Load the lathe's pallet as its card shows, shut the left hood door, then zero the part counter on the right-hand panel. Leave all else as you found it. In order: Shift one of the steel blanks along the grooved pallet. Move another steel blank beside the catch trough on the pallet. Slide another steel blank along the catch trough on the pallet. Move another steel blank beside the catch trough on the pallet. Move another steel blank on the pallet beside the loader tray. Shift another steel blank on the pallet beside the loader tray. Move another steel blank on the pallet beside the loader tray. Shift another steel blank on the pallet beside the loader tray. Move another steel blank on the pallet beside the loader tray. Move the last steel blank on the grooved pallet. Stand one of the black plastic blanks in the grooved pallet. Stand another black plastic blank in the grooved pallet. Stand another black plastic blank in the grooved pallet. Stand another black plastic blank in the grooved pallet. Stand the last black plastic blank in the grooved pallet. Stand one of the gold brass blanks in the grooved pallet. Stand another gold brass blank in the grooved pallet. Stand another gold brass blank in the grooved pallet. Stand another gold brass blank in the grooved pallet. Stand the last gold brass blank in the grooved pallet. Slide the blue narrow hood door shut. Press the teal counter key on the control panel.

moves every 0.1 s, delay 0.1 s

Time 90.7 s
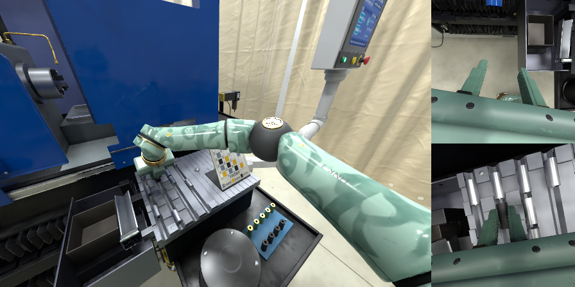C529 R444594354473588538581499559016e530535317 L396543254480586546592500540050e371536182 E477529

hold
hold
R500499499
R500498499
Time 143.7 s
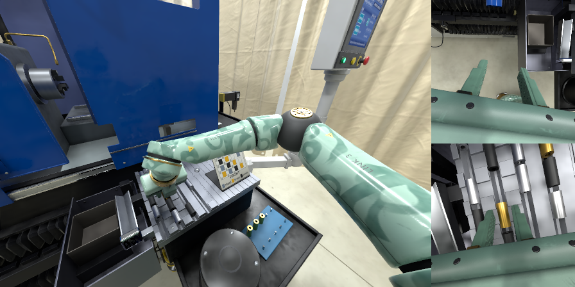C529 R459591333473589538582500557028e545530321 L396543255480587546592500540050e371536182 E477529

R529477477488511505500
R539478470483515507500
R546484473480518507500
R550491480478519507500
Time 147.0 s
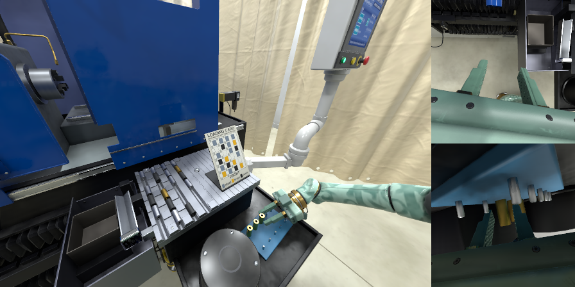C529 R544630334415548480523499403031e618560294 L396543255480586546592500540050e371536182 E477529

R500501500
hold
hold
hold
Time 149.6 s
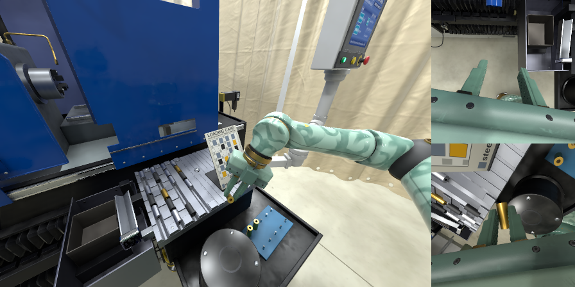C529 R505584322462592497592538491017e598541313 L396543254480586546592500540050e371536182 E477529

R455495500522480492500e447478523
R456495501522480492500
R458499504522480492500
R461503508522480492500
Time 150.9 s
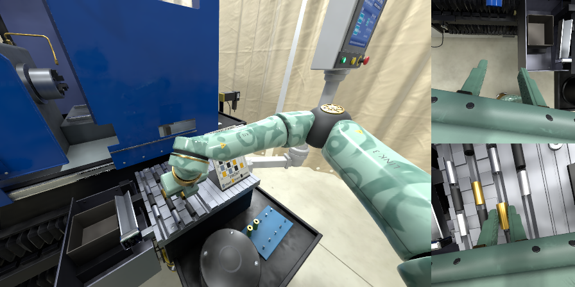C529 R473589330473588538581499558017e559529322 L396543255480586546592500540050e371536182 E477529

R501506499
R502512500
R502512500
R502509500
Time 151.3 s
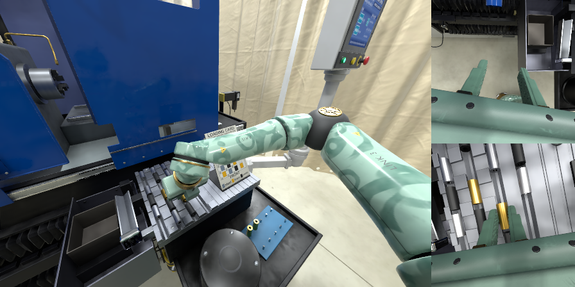C529 R474593330473588538581499558017e559531322 L396543255480587546592500540050e371536182 E477529

R501505499
R500503499500500499511
hold
R501500500500500500500
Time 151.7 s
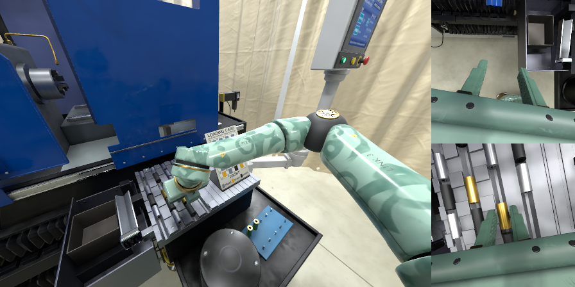C529 R474595330474589538581499558028e558532322 L396543255480586546592500540050e371536182 E477529

hold
hold
R500496500
R500491499
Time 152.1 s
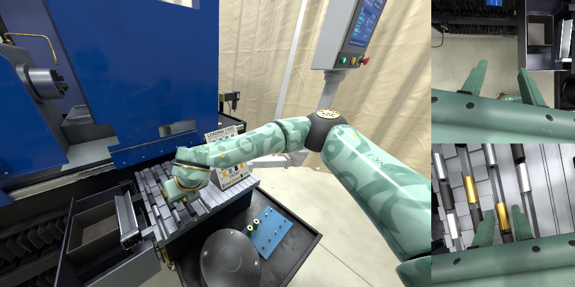C529 R474594330474589538581499558028e559532322 L396543255480587546592500540050e371536182 E477529

R504484496498503501500
R509480492494506503503
R516479488488511505500
R523481484483515507500
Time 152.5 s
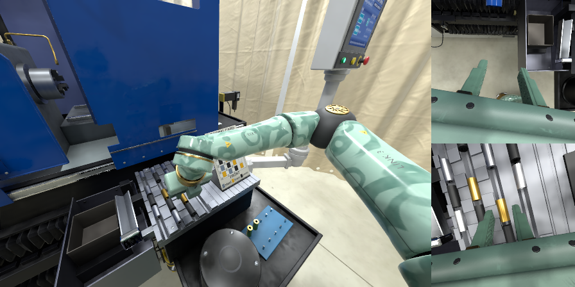C529 R479586327473591531587510548031e564529322 L396543255480586546592500540050e371536182 E477529

R529486484479518508500
R532492486478519508500
R535499490478520508500
R537503492478520508500
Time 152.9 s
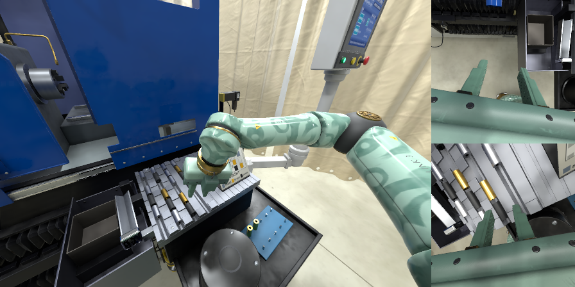C529 R491583322468594512594529520031e581534320 L396543255480586546592500540050e371536182 E477529

R538505494478519508500
R539505494477520508500
R538504494477520508500
R537503495478520509500
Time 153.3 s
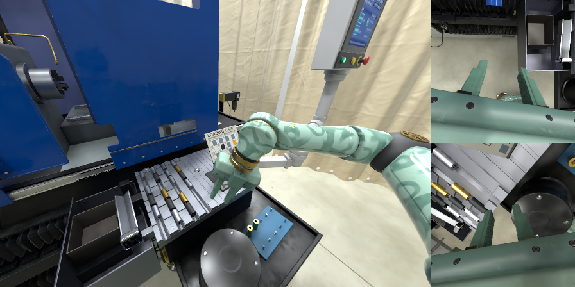C529 R506585319458591493590540481031e601543311 L396543255480586546592500539050e371536182 E477529

R537503496478519509500
R536505496478519508500
R534511500478519508500
R532518506479519508500
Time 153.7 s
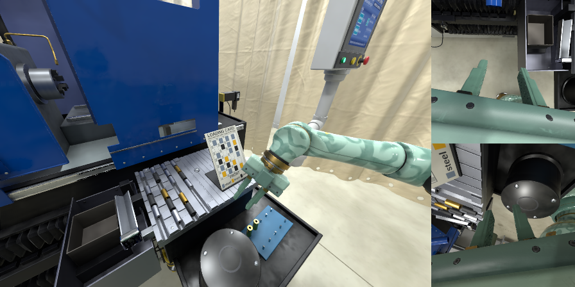C529 R523589319441578479571537440031e618547297 L396543255480586546592500540050e371536182 E477529

R529527513479519508500
R527535518478519509500
R524540520478520509500
R521542518479520508500
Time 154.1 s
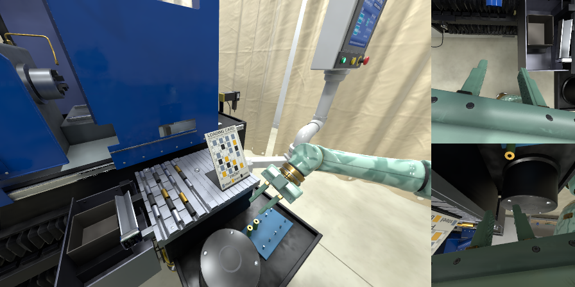C529 R533601325427564475550523416031e623550289 L396543255480586546592500540050e371536182 E477529

R516543512480519508500
R509540506482517507500
R504532503486513505500
R501520501491508503500
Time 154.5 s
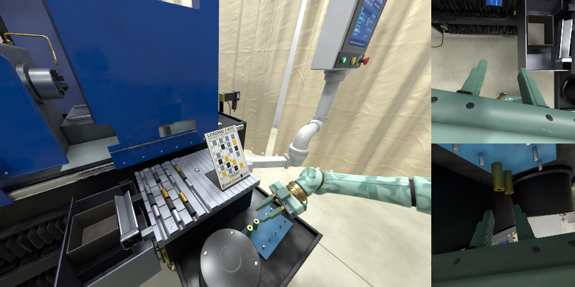C529 R538618329416550479526503403031e622555290 L396543255480586546592500540050e371536182 E477529

R500509499496504502500
hold
hold
hold
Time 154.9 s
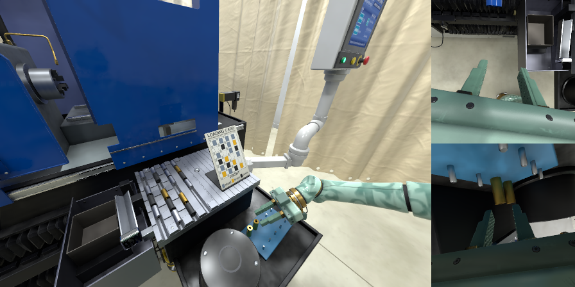C529 R538621328415548480522499403031e622556290 L396543255480586546592500540050e371536182 E477529

hold
hold
R500499500
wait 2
R499512500
R499523501
R499525500
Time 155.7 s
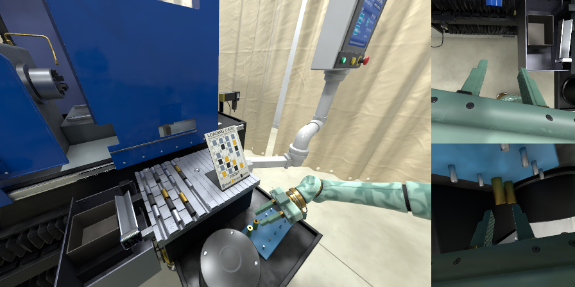C529 R537624329415548480523500403031e620558292 L396543255480586546592500540050e371536182 E477529

R500518500
R500511499
R500504500500500500469e498499503
hold
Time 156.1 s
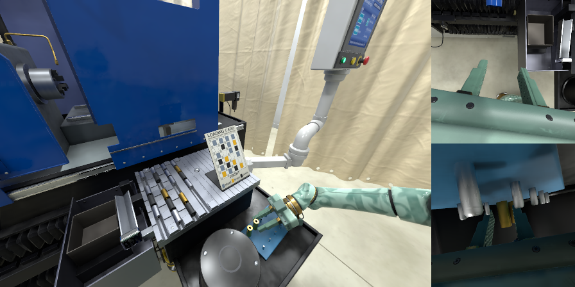C529 R537631329415548480523499403028e619560293 L396543255480586546592500540050e371536182 E477529

hold
hold
R500499499
R500495499
R500488499501500500500
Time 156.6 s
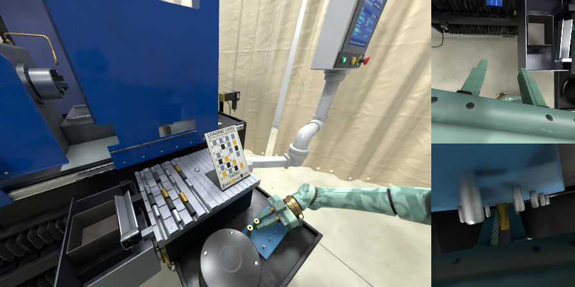C529 R537630328415548480523499403017e619560293 L396543255480586546592500540050e371536182 E477529

R500475500503498499500
R499462499505495498500
R498451498509490496500
R496446496514486494500
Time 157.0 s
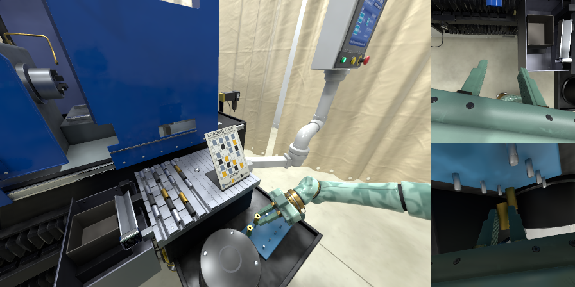C529 R537618329417551479527504404017e622554290 L396543255480586546592500540050e371536182 E477529

R490449491518483493500
R484455485520481492500
R479460481522480492500
R476464479522480492500
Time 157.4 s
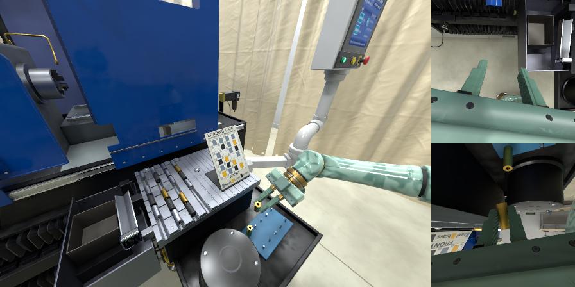C529 R532598325429566475552525418017e623549289 L396543255480587546592500540050e371536182 E477529

R474470482522480492500
R474477486522479491500e481493525
R474485492522480491500
R475491496521480492500
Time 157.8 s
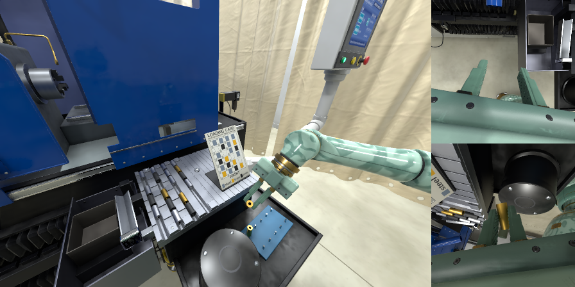C529 R521587318445581481576539448017e616546299 L396543254480587546592500540050e371536182 E477529

R475495498521480492500
R475496499522480492500
R475496499522480492500
R474495499522480492500
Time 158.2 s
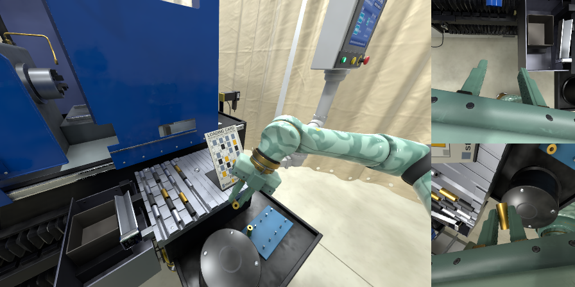C529 R511584317459591494591540486017e602542310 L396543254480587546592500540050e371536182 E477529

R474494500523480492500
R474495501523480491500
R475498505522480491500
R476503509522481492500
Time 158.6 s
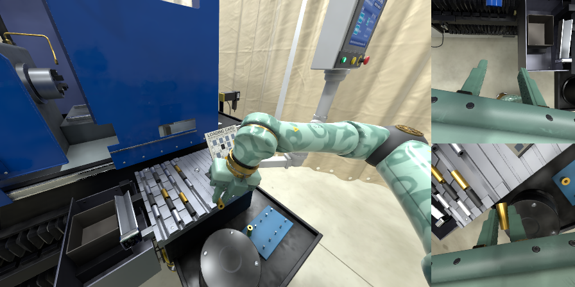C529 R499583318470594514593526525017e586535318 L396543254480586546592500540050e371536182 E477529

R478509515521481493500
R481512519519483493500
R487512517515487495500
R492508511510492497500
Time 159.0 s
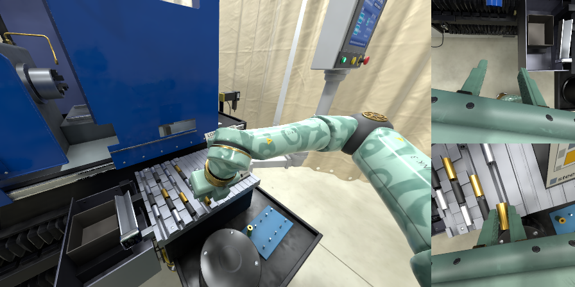C529 R490587325474590534584504554017e576532320 L396543254480587546592500540050e371536182 E477529

R497503505505496499500
R499500501
hold
hold
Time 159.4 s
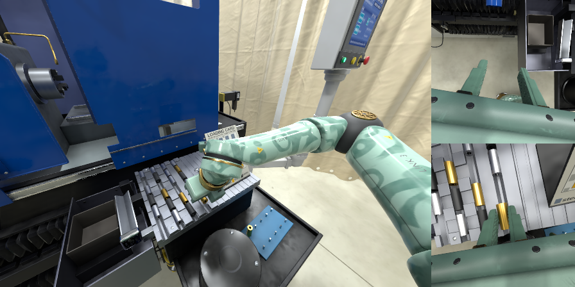C529 R489588327473588539581499558017e574532321 L396543254480586546592500540050e371536182 E477529

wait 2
R501506500
R502513500
R502514500
R501510499
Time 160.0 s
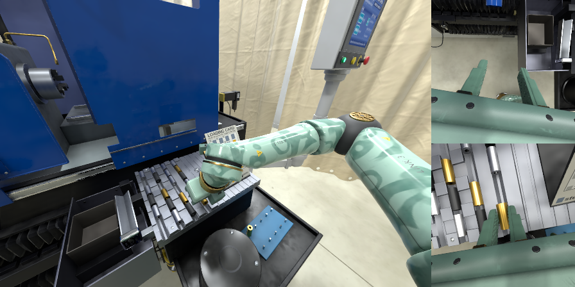C529 R489592327473588538581499558017e575535321 L396543254480587546592500540050e371536182 E477529

R501505499
R501502499499500499511
hold
R500499500500500500500
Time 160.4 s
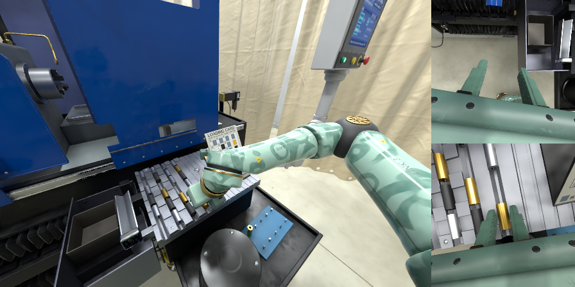C529 R490594327474589538581499558028e574535321 L396543254480586546592500540050e371536182 E477529

R500496500
R501491499
R503485495497503501500
R506480491493506503503
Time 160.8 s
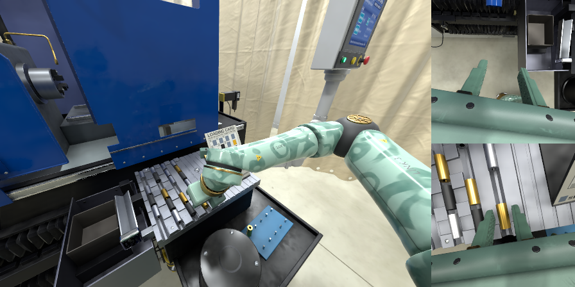C529 R490592326474589538581499558028e575534321 L396543254480587546592500540050e371536182 E477529

R512479485488511505500
R517481481483516506500
R521486482480518508500
R523493486479519508500
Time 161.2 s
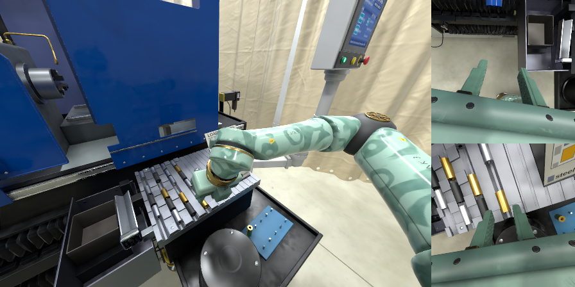C529 R495584320472593525590516540031e584534318 L396543255480586546592500540050e371536182 E477529

R524499492478520508500
R524503496477520508500
R525504498478520509500
R525504499478519509500
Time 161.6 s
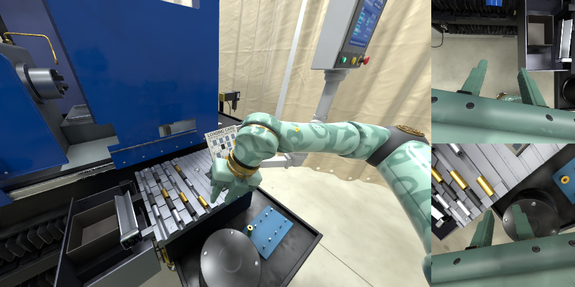C529 R505583317465594504594535505031e599541312 L396543254480586546592500540050e371536182 E477529

R525504499478519508500
R524504499478519508500
R523503499478520508500
R523504500479519508500
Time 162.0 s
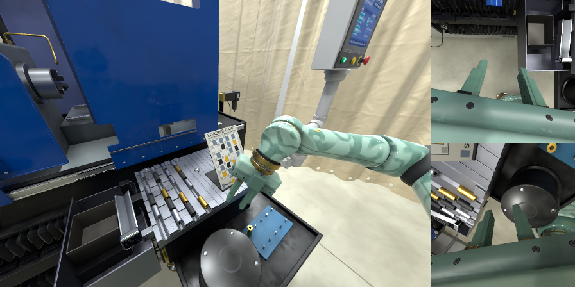C529 R517585317451586485583541462031e612546302 L396543254480586546592500540050e371536182 E477529

R522510502479519508500
R520519504478520509500
R517528507478519509500
R515535510479519508500
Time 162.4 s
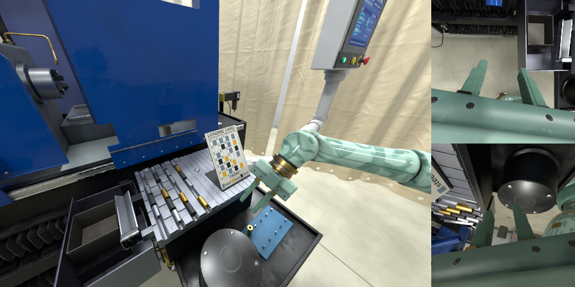C529 R524591318437574476565534432031e621549292 L396543254480586546592500540050e371536182 E477529

R514539511479519508500
R512541510479520508500
R509542507480519508500
R506541503482517507500
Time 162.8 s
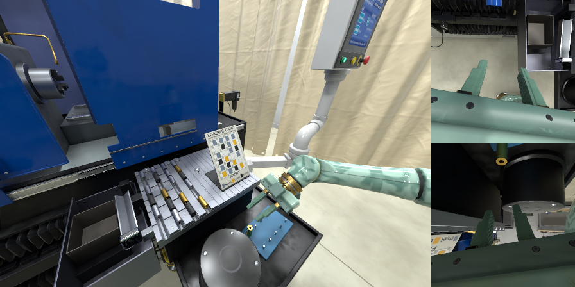C529 R530608322422558476539515409031e623553289 L396543254480586546592500540050e371536182 E477529

R503532501486513505500
R501520500491509503500
R500509500496504502500
hold
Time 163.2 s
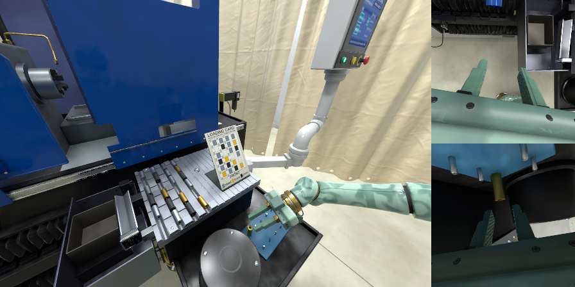C529 R531620323415549480523499403031e622556290 L396543254480586546592500540050e371536182 E477529

hold
hold
R499512500501500500500e496502505
R499523500
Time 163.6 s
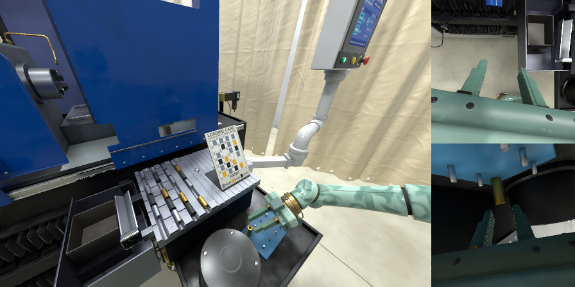C529 R531621323415548480523499403031e621557290 L396543255480586546592500540050e371536182 E477529

R499524500
R500518500
R500510500
R500504500501500499469
